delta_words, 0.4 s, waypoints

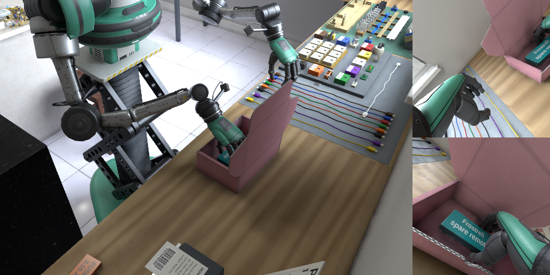R 95 740 746, 8 99 -7, 78 -11 -62, 65, tips 15 5 124, 22 85 126, 4 85 125, -13 85 122, -27 84 109. L 260 631 1005, -1 100 0, -63 0 78, 39, tips 15 -20 124, 21 -74 125, 4 -74 125, -13 -75 121, -28 -77 110. Base. Camera 1535, 1 67 75, 100 -2 0

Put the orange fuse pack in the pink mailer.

R left 1 up 12 away 1 close 1t500502500i500501500m500501500r500501500l500503500 L near 1 close 1t500500500i500500500m500500500r500499500l500500500 B500500500
